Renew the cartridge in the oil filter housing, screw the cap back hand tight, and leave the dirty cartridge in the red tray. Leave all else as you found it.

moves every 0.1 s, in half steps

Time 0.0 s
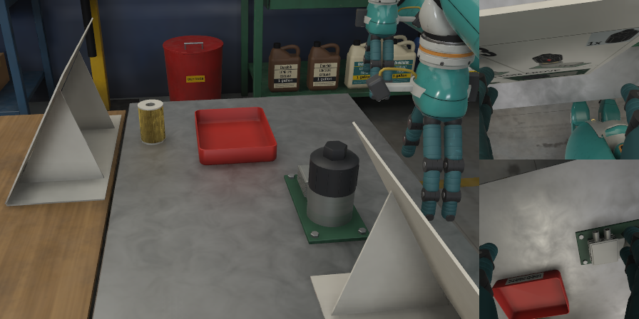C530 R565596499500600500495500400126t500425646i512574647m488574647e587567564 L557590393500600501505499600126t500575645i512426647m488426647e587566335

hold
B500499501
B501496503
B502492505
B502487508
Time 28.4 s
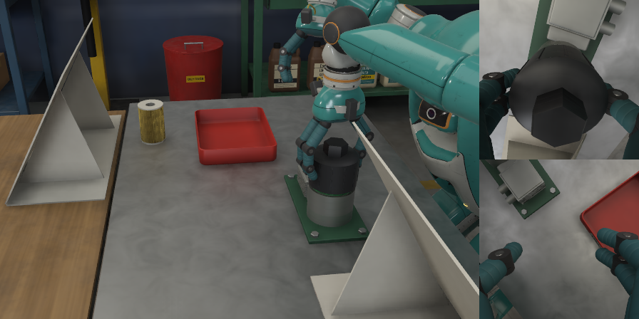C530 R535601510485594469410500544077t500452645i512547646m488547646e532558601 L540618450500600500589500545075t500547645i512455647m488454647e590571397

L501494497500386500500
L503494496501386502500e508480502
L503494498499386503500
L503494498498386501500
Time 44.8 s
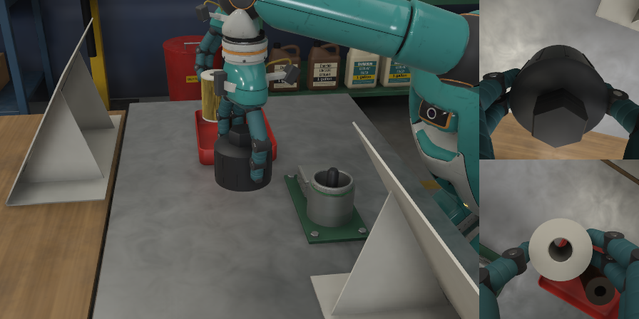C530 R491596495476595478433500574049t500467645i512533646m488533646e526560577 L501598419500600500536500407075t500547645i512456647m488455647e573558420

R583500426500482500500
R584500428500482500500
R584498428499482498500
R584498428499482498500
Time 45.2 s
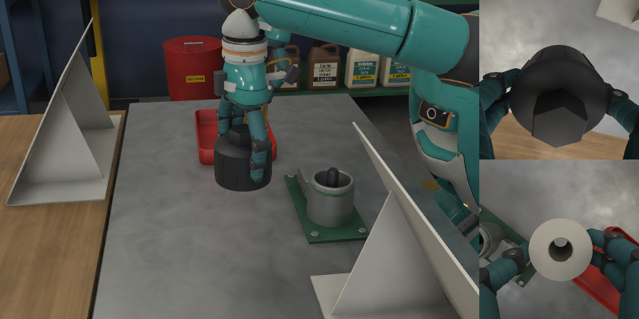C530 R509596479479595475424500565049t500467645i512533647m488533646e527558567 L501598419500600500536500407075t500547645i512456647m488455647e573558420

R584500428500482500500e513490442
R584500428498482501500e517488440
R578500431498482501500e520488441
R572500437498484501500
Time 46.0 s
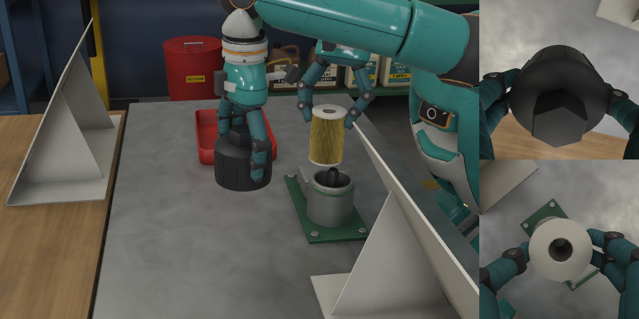C530 R539597453485594470411500546049t500467645i512533647m488533646e534555544 L501598419500600500536500407075t500547645i512456647m488455647e573558420

R518502483
R506500494
hold
hold
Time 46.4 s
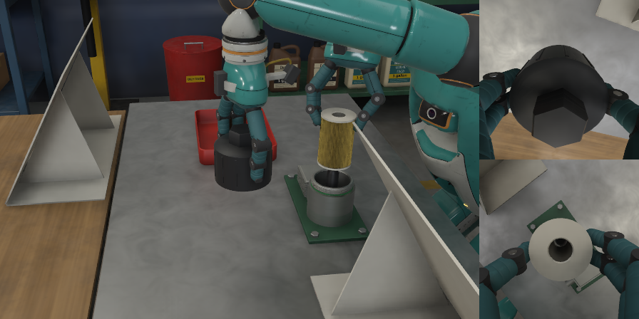C530 R541598451485594469410500544049t500467645i512533647m488533646e535555542 L501598419500600500536500407075t500547645i512456647m488455647e573558420

R502512499
R502524499
R502530499
R500534500
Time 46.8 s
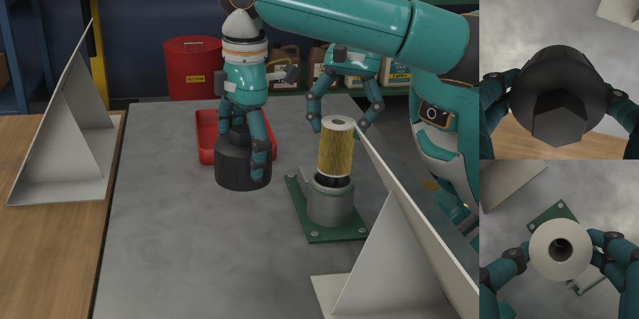C530 R541602451485594469410500544049t500467645i512533647m488533646e534557542 L501598419500600500536500407075t500547645i512456647m488455647e573558420

R500538500e494510501
R500542500
R500546500
R500552500
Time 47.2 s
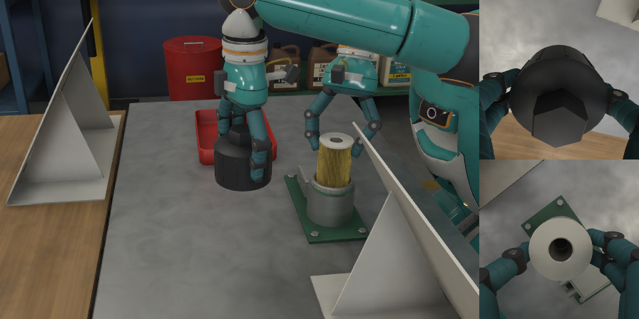C530 R541611451485594469410500544049t500467645i512533647m488533646e532561542 L501598419500600500536500407075t500547645i512456647m488455647e573558420

R500546500
R500534500
R500526500
R500520500
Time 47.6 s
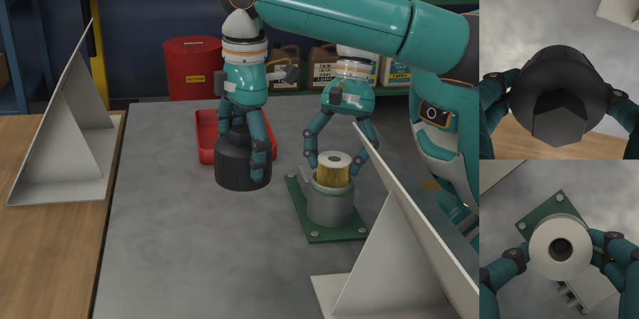C530 R541619451485594469410500544049t500467645i512533647m488533646e531565542 L501598419500600500536500407075t500547645i512456647m488455647e573558420

hold
R500508500
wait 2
Rt500513497i500489498m500489498
Rt500501500i500499500m500499500
Rt500499500i500501500m500501500
R500506500503498501500t500497500i500503500m500503500
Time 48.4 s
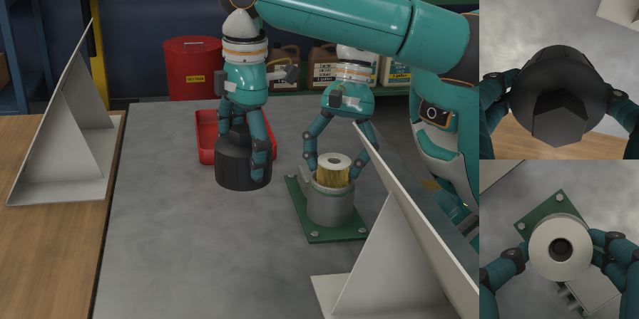C530 R541620451485594469410500544052t500466645i512535647m488535646e531565542 L501598419500600500536500407075t500547645i512456647m488455647e573558420

Rt500497500i500504500m500503500
R500498500t500492500i500508500m500508500
R500484500t500487500i500511500m500512500
R500466500499502498500i500509500m500510500 L501498502
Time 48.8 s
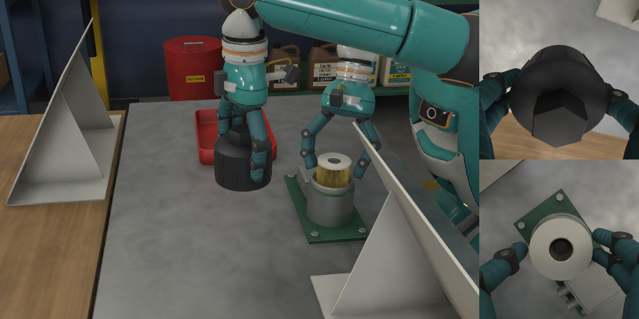C530 R541618451484594469410499543070t500456645i512544647m488543647e531565541 L501598419500600500536500407075t500547645i512456647m488455647e573558420

R500442504t500493500i500505500m500506500e511466508 L513500511
R499428514 L529500523
R498440545 L554502539
R493464577 L571502554
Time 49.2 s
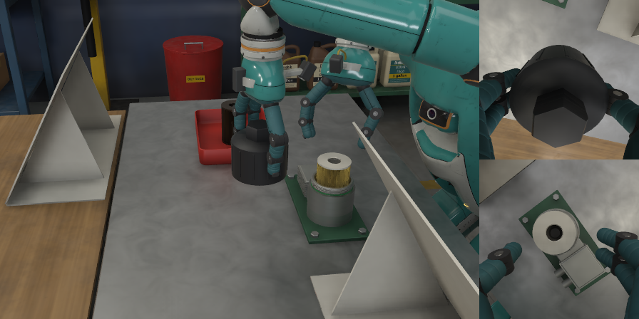C530 R541605457485594469410500544078t500452645i512547647m488547647e532558546 L509599425500600500536500407075t500547645i512456647m488455647e579556414

R489482600 L582502564e560478455
R490490604 L586502569e554478465
R491494606 L589504569
R490494604 L588506568
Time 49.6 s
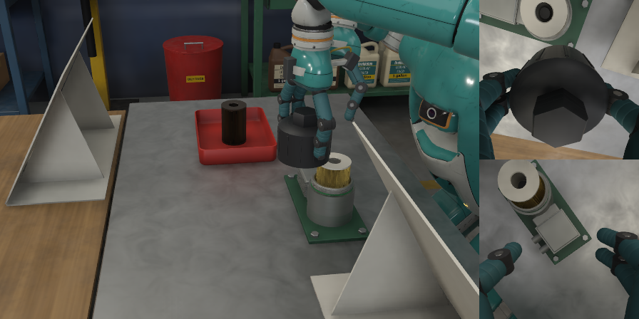C530 R539603480484594469410500544078t500452645i512547647m488547647e527557567 L528599440499600499536500407075t500547645i512456647m488455647e591552405

R490492604e499502606 L582508564
R488492605e508502608 L573516558
R489492600e513506601 L546532536
R491494590e517508591 L518546515
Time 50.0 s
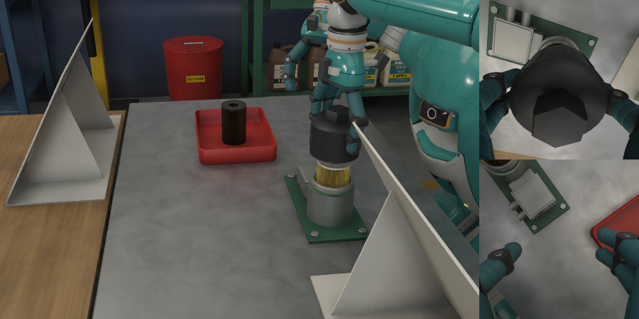C530 R536601502484594469410500544078t500452645i512547647m488547647e528558590 L541604450499600500536500407075t500547645i512456647m488455647e596551402

R492496568 L501554502
R494498547 L499554498
R498498522 L499544498
L500536500
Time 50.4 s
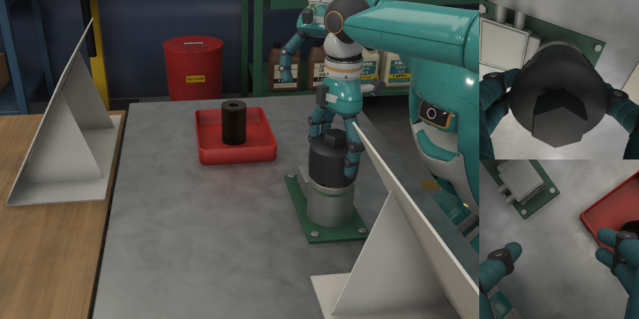C530 R535601510485594469410500544078t500452645i512547647m488547647e531560601 L540615450500600500536500407075t500547645i512456647m488455647e595555401

R500500500 L500526500
L500518500
L499510498
hold
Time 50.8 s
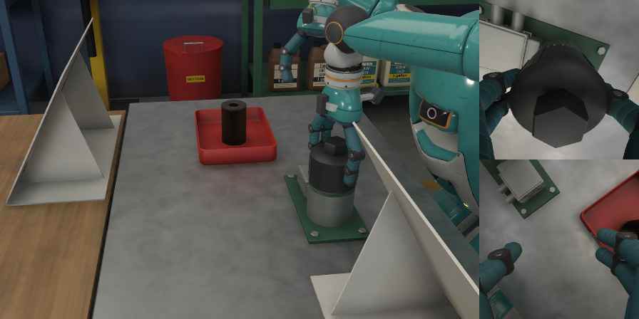C530 R536601510485594469410500544078t500452645i512547647m488547647e531560601 L541618450500600501536501407075t500547645i512456647m488455647e595557400

hold
hold
hold
R497500499
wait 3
L498504497497522499500
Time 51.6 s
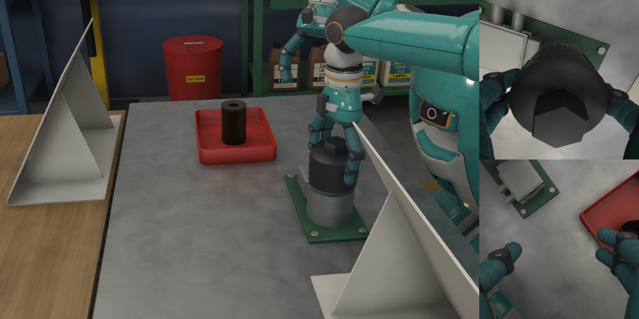C530 R535601510485594469410500544078t500452645i512547647m488547647e531560601 L541618450500600501534501406075t500547645i512456647m488455647e595557400

L498504497497550499500e498500501
L498502497499580498500
L498502497499602498500
L499502498499612498500
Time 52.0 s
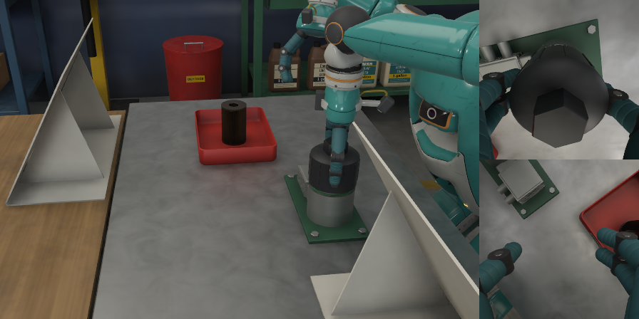C530 R535601510485594469410500544078t500452645i512547647m488547647e531560601 L541618450500600501473501404075t500547645i512456647m488455647e595558399

L497502499497614499500e495510498
L497502499497614499500
L497502499499614498500
L498502501499614498500e495510498
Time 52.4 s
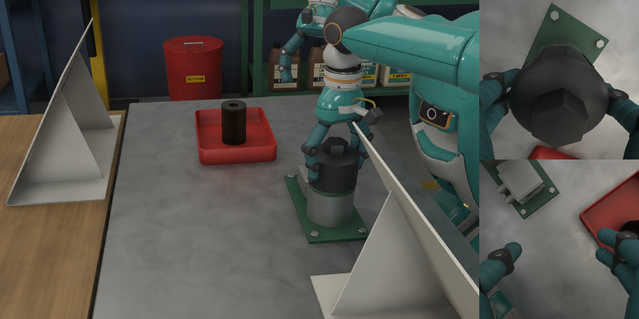C530 R535601510485594469410500544078t500452645i512547647m488547647e531560601 L541618450501600501411501455075t500547645i512456647m488455647e593561398

L498502501500614500500
L498502501500614500500
L498502501500614500500e495512498
L499502503499614498500
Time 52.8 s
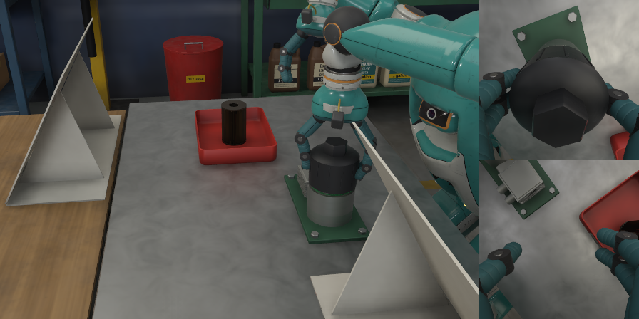C530 R535601510485594469410500544078t500452645i512547647m488547647e531560601 L540618450500600500407500536075t500547645i512456647m488455647e593564398

L501502502499614498500
L501502502499614498500e496510497
L501502502499614498500
L501502502499612498500
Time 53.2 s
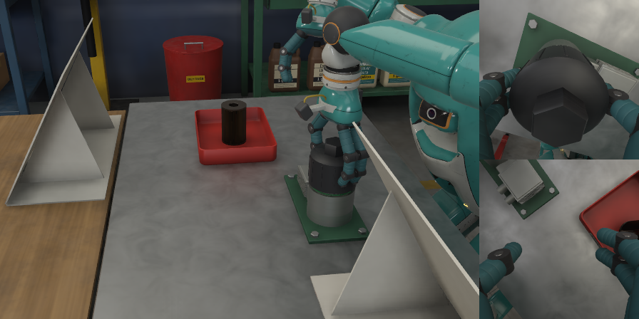C530 R535601510485594469410500544078t500452645i512547647m488547647e531560601 L540618450500600500464500593075t500547645i512456647m488455647e592566397

L501502502499612498500e496512497
L503502501499614498500
L503502501499614498500
L503502501499614498500e494508501
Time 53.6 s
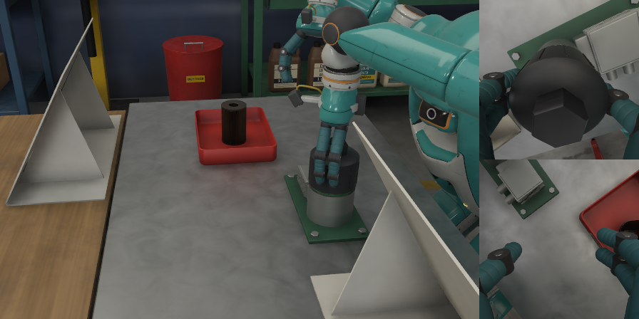C530 R535601510485594469410500544078t500452645i512547647m488547647e531560601 L540618450500600501545499589075t500547645i512456647m488455647e591569397

L502502499499614498500
L502502499499614498500
L502502499500612500500
L502502499500614500500e499508498
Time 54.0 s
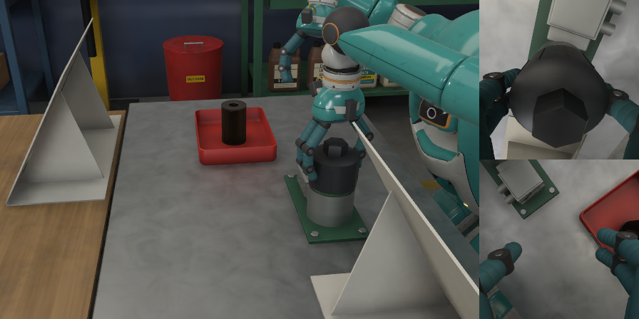C530 R535601510485594469410500544078t500452645i512547647m488547647e531559601 L540618450500600501596500526075t500547645i512456647m488455647e590572397

L502502499500612500500
L501502497499614498500
L501502497499604498500
L499502498500566500500e498502501
